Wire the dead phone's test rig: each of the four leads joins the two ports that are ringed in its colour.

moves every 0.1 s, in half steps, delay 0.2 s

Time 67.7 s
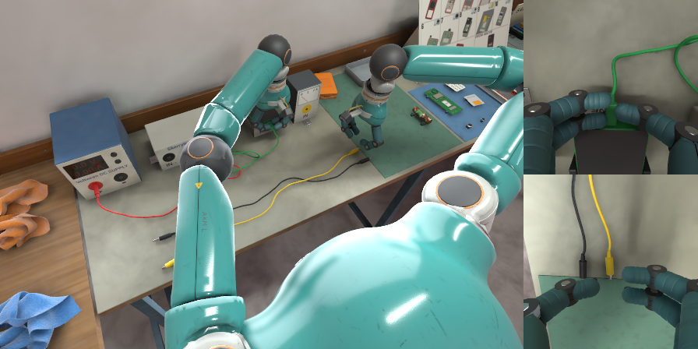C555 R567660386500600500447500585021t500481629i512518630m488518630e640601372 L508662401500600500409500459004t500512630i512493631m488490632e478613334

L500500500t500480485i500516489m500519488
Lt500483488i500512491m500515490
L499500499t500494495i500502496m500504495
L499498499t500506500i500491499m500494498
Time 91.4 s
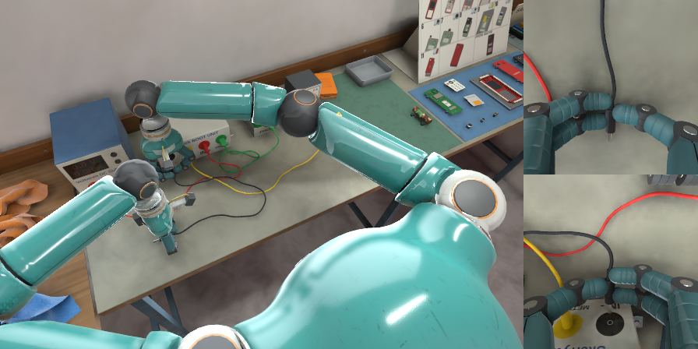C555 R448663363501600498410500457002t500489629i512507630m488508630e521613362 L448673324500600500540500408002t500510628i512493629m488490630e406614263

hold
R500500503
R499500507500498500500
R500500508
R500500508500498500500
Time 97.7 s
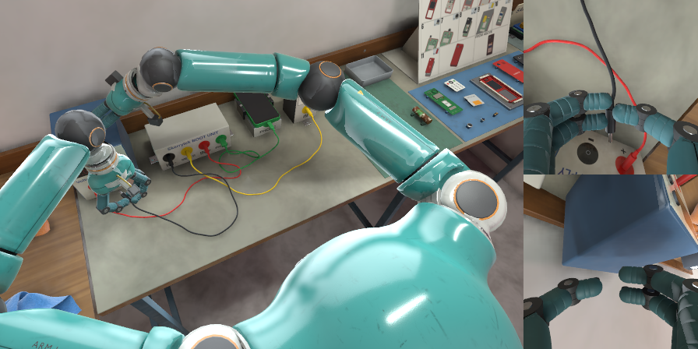C555 R413627381423560521473499404016t500483630i512516631m488516631e531606372 L424659341500600501430501429002t500510628i512493629m488490630e408612269

R484526520 L484514520501544501500
R494524506 L490504516503536503500
R500520500 L497500509501520501500
R500516500 L500500503
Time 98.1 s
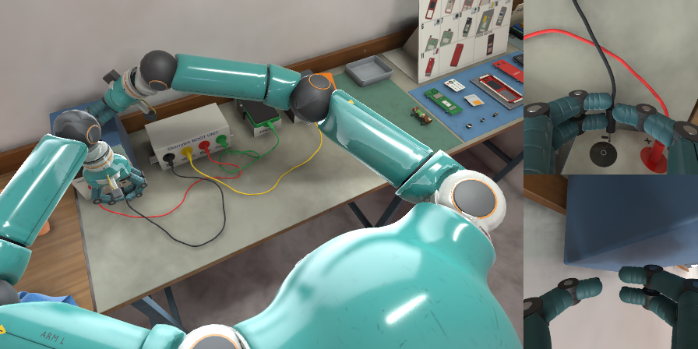C555 R408632386421558521475500403016t500483630i512516631m488516631e528610370 L420663345499600502411500455002t500510628i512493629m488490630e408615272

hold
hold
R501504501
Ri500500501
hold
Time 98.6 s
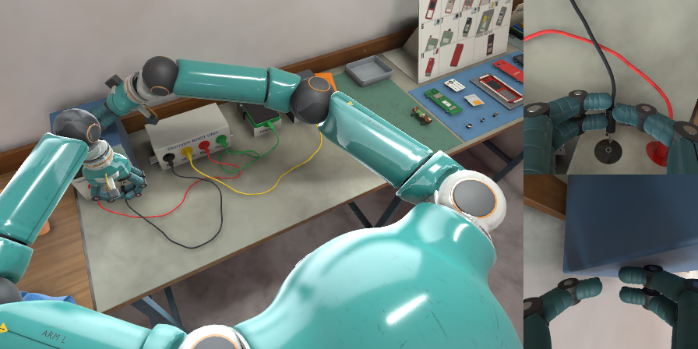C555 R408633386421557520475500403015t500483630i512515630m488516631e528611370 L420663346499600502410500457002t500510628i512493629m488490630e408615272

R501510501 L500500503
R501514501 L497500506500502500500
R501518501 L497500506
R500524503i500501501 L497500506
R500528503 L497500506
R502528504i500502502 L497502509501502501500
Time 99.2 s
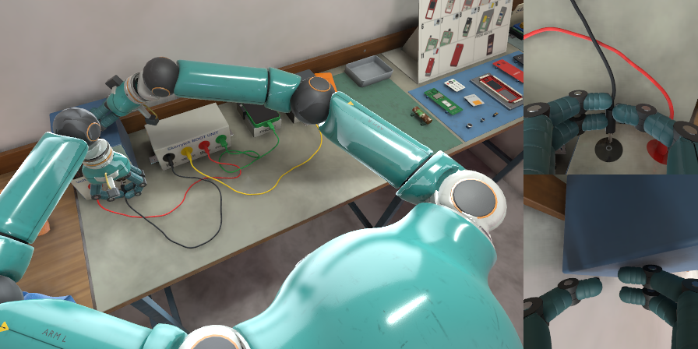C555 R408633386420557520475500403015t500483630i512515630m488516631e528611371 L420663346500600502409500458002t500510628i512493629m488490630e408615273

L496502510
Ri500503503 L495500509
Ri500503504 L495500509
R503528503 L495500511
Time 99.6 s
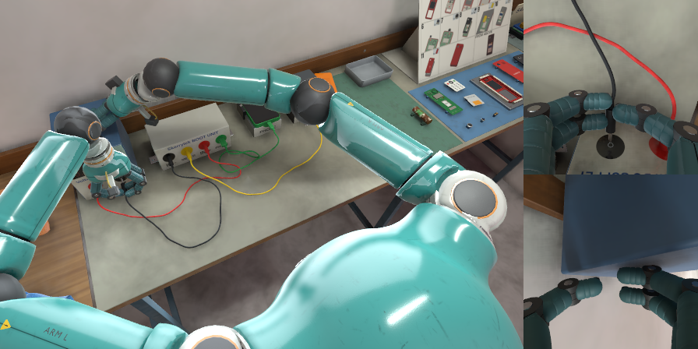C555 R408633386420556520475500403015t500483630i512514629m488516631e528612371 L420663348499600503409500459002t500510628i512493629m488490630e408616274

Ri500504504 L495500511
Ri500504504 L495500511
L493500513
Ri500505505 L493500513
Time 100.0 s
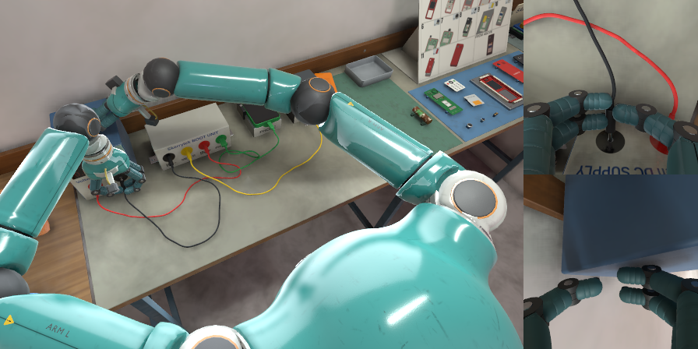C555 R408633386420556520475500403015t500483630i512514629m488516631e528612371 L419663350499600503409500459002t500510629i512493629m488490630e409616276

L493500513
L493500513
Ri500506505 L493500516
Ri500506504 L492500517
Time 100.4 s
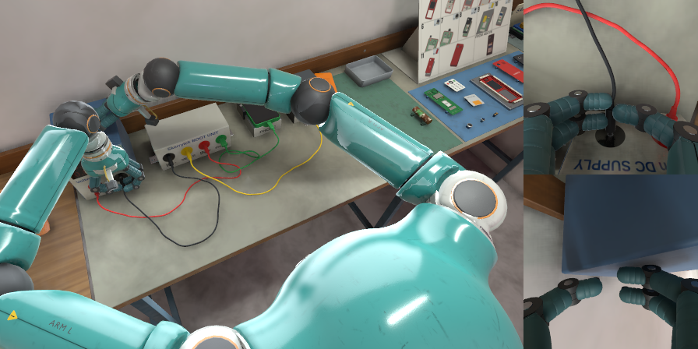C555 R408633386420556520475500403015t500483630i512514630m488516631e528612371 L418663351499600502409500459002t500510629i512493629m488490630e410616278

Ri500507504 L491500519
L489500520
L492502517
Ri500507504 L492502517
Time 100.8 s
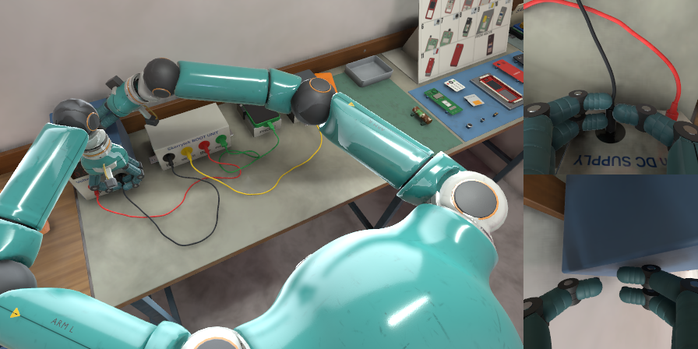C555 R408633386420556521475500403015t500483630i512514630m488516631e528612371 L417663353499600502409500459002t500511629i512493629m488490630e410616279

Ri500508504
hold
R500530503
Ri500508504
hold
Ri500508504 L492502520
L491502521
Ri500509504
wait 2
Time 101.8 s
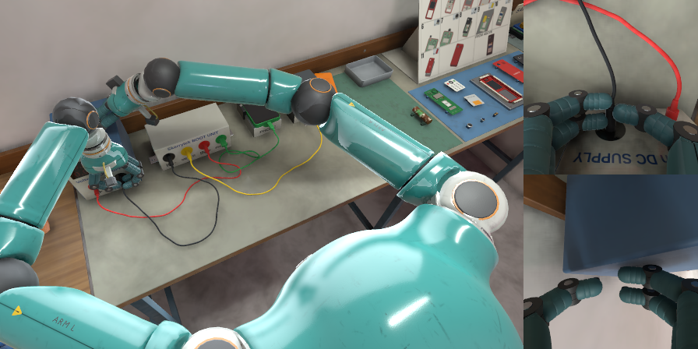C555 R408633386420556521475500403015t500483630i512515630m488516631e528612371 L417663353499600502409500459002t500511629i512493629m488490630e410616280

L497500509
L501500499
L503500497t500482487m500516490
Ri500508505 L501500499
hold
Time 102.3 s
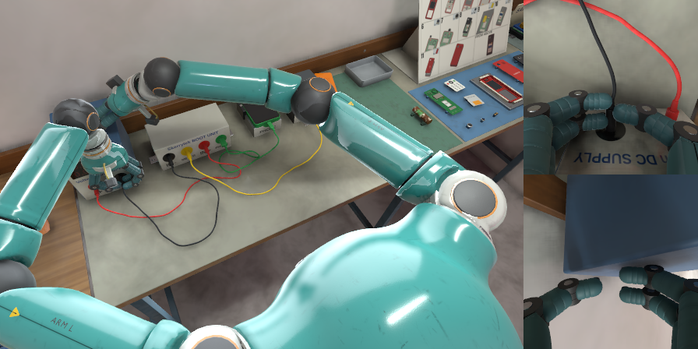C555 R408633386420556521475500403016t500483630i512516630m488516631e529612371 L417663353499600503409500459002t500511629i512493629m488491630e410616278

hold
Lt500484488i500513492m500514491
Ri500507506 Lt500492494i500505497m500506495
Ri500506506 Lt500502499i500495500m500497499
Lt500506501i500492501m500494500
Lt500506501i500491502m500494500
Lt500505501
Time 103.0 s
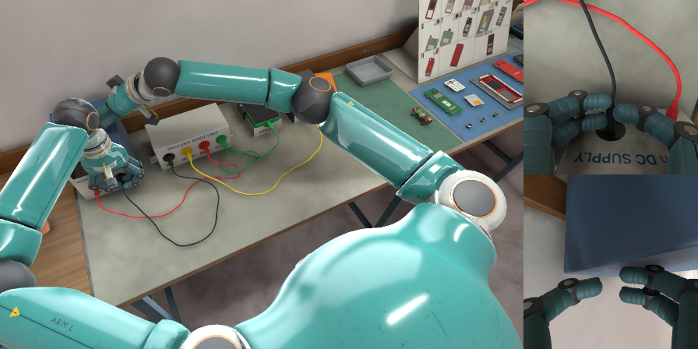C555 R408633386420556520475500403016t500483630i512516630m488516631e529612371 L417662353499600503409500459006t500512629i512491629m488489630e410616278

Lt500502500i500498500m500498500
hold
Lt500499500m500501500
hold
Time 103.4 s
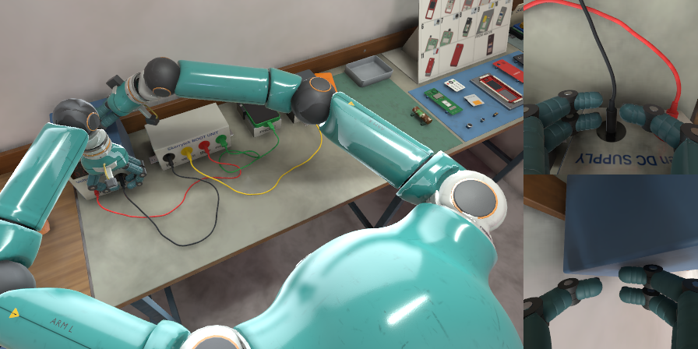C555 R408633386420556520475500403015t500483630i512515630m488516631e529612371 L418662352499600503409500459016t500517629i512484630m488484630e410616278

L496500502
hold
L497498500e500488497
L500494500e500490497
L500484500
Ri500508506 L499478501
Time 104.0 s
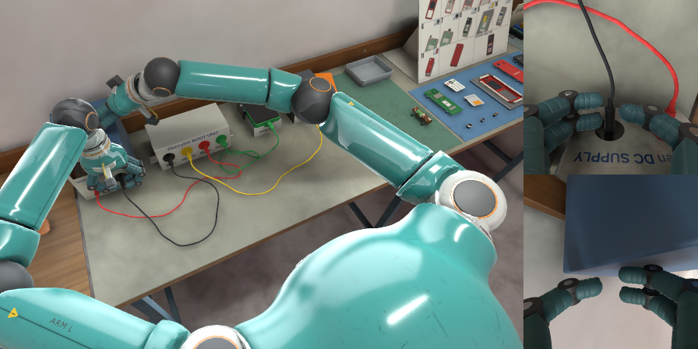C555 R408633386420556520475500403015t500483630i512515630m488516631e529612371 L417661352499600503409500459015t500517629i512484630m488485630e410615278

L497472500
L496470499
L496474499
hold
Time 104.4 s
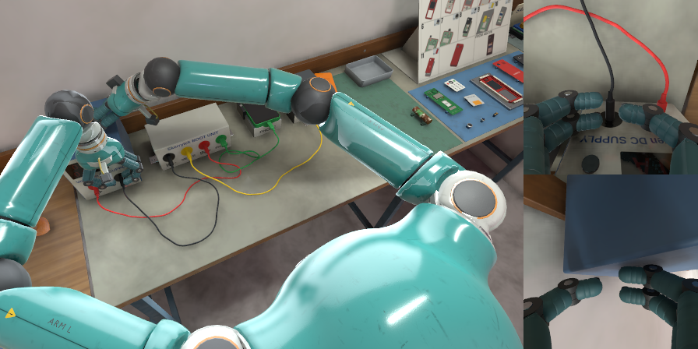C555 R408633386420556520475500403015t500483630i512516631m488516631e529612371 L417655352499600503409500459015t500517629i512484630m488485630e410613278

hold
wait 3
L497504503
hold
hold
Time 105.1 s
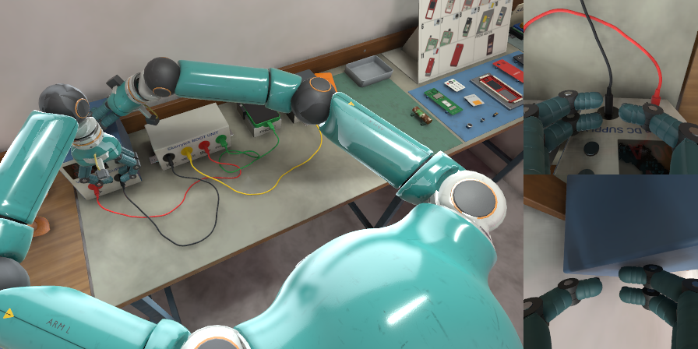C555 R408633386420556520475500403015t500483630i512516631m488516631e529612371 L417654351499600503409500459015t500517629i512484630m488485630e410612278

hold
R499520501t500492500i500518505m500508500 L498496496507502504500t500509500i500491500m500491500
R499508501t500484500i500529503m500517500 L501486487516502507500t500517502i500483501m500483501
R499488499t500482506i500543511m500523511 L502474480524502509500t500519507i500476512m500476512
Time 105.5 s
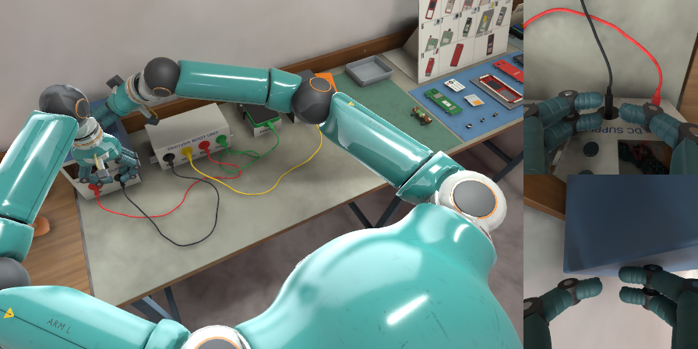C555 R408633386420557520475500403018t500481630i512517631m488517631e528612371 L417654351498600505409500459019t500518630i512483630m488483631e410612277

R500468492500500500500t500482513i500543512m500517513e501476496 L506464473529502511500t500519513i500481514m500481514
R521456490500504500500t500488512i500527508 L510454463529502511500t500512511
R549456489499506499500i500496504m500505505 L513446457529502511500i500496505m500495505
R573472487498508496500i500483502 L513440454529504511500i500499502m500498502
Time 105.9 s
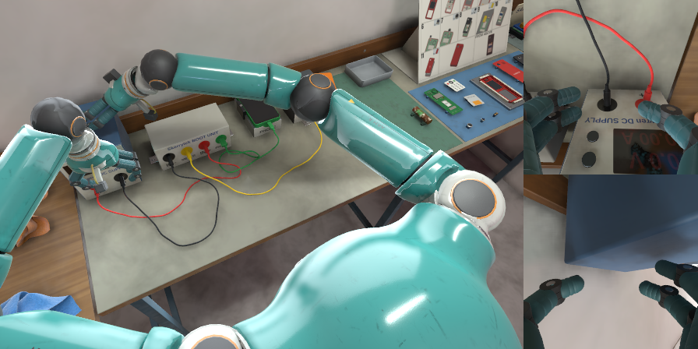C555 R409629386421557521475500403070t500461639i512558643m488539642e528609370 L418647347491597522408500460063t500540640i512459642m488460643e407610266

R584488484498510496500i500483501 L513436452529504511500t500500501
R589496479498512496500t500499500 L512438453529502511500
R591500479497512494500 L512442456529502511500t500501500
R590502481497510494500e564480531 L509452462529502511500
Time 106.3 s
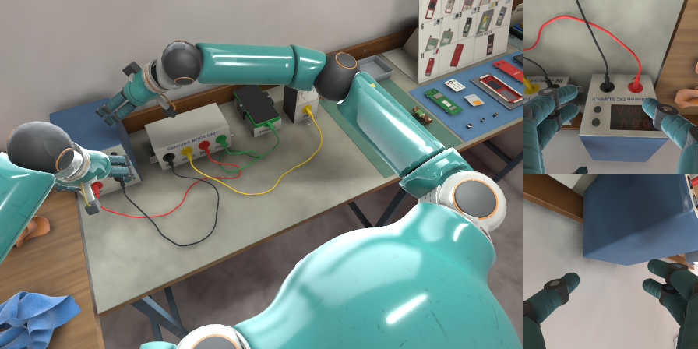C555 R425623383424559526468500405070t500457644i512546645m488543645e540603379 L421634337483589543407501463070t500543644i512457645m488456646e408604247

R590502481497510494500 L508462469529502511500
R591502479497510494500 L505474477524502509500
R591500479497510494500 L504482484520502508500
R589502482497512494500
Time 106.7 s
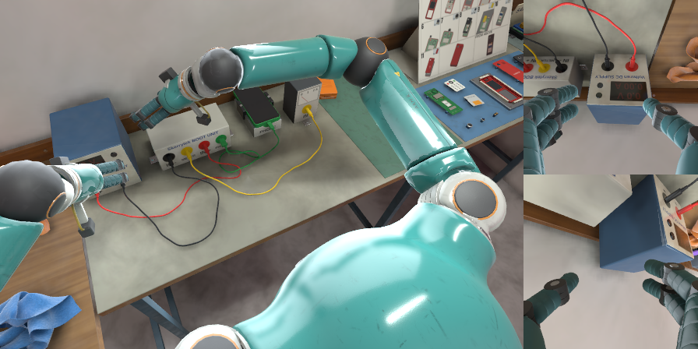C555 R445623378428562531460500408070t500456644i512544645m488543645e554600386 L423624330477576561407500464070t500544644i512457645m488456646e414598228

R589502482497512494500
R590502481497512494500 L499502501500502500500
R590502481497510494500
R591500479497510494500e558478503
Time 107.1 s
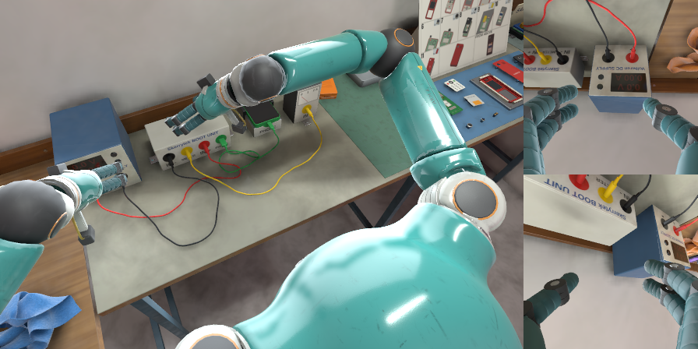C555 R467623374433565537451499413070t500456644i512543645m488543645e570596390 L423622329476571566406500465070t500544644i512457645m488456646e418595220

R590500481497512494500
R584500481497512494500 L500500500
R577500482497510494500
R566498486497510494500
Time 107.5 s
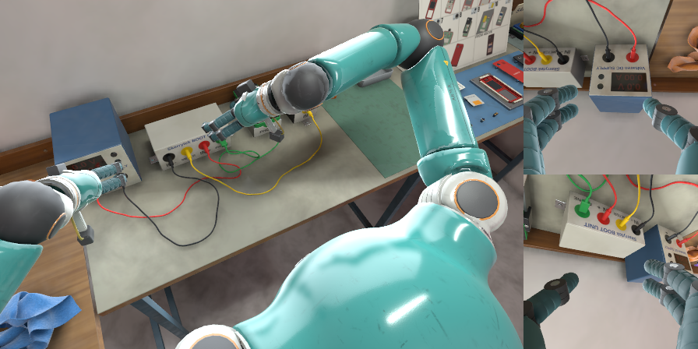C555 R487623369438567541444500417070t500456644i512543645m488543645e582592391 L423622329476571566406500466070t500544644i512457645m488456646e418595220

R552498489497512494500
R538498492497510494500
R525498494497508497500
R513500498
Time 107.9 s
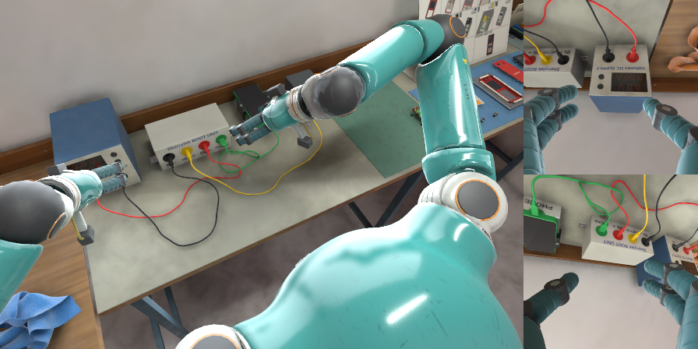C555 R499623367444570544438500422070t500456644i512543645m488543645e588590390 L423622329476571566406500466070t500544644i512457645m488456646e418595220

hold
hold
hold
hold
hold
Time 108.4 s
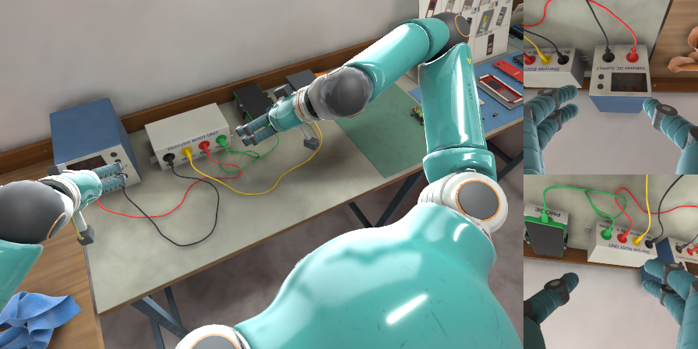C555 R501623367445570545436500423070t500456644i512543645m488543645e589589389 L423622329476571566406500466070t500544644i512457645m488456646e418595220

L501498499
hold
hold
hold
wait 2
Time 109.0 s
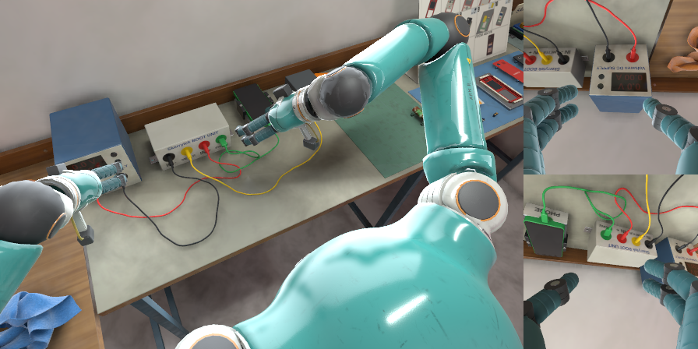C555 R501623367445570545436500423070t500456644i512543645m488543645e589589389 L423622329476571566406500466070t500544644i512457645m488456646e418595220

hold
hold
hold
hold
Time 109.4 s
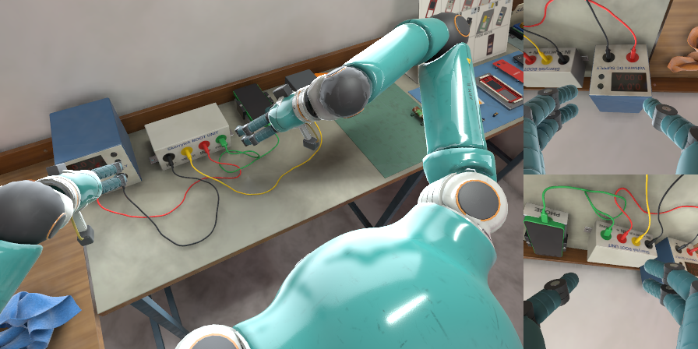C555 R501623367445570545436500423070t500456644i512543645m488543645e589589389 L423622329476571566406500466070t500544644i512457645m488456646e418595220

hold
hold
hold
hold
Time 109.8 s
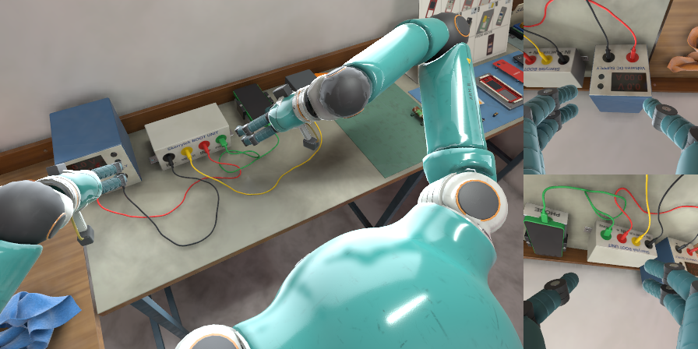C555 R501623367445570545436500423070t500456644i512543645m488543645e589589389 L423622329476571566406500466070t500544644i512457645m488456646e418595220

done
